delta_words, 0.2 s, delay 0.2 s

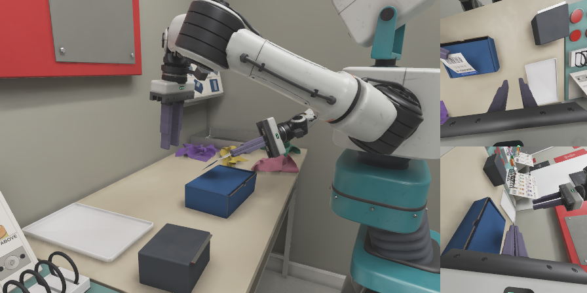R 55 263 883, -87 27 -41, -38 -91 19, 0. L -129 201 753, -9 99 5, -46 0 -89, 30. Base. Camera 429, 1 27 96, 100 -3 0

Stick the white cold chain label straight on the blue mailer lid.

R down 22 close 1 L right 2 down 2 away 2 B500500500
